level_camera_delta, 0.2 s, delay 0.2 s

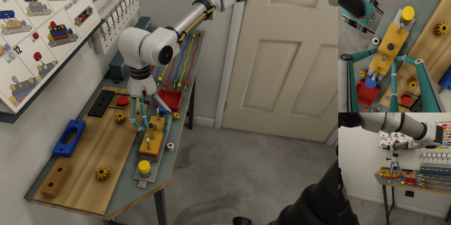R -93 607 515, -1 99 -13, -97 2 23, 36, tips 0 -63 199, 6 0 199, -6 0 198. Base. Camera 663, -2 72 69, 100 3 0

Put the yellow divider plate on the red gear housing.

R501503499500500500490t500527499i500511502m500512505 B500500500
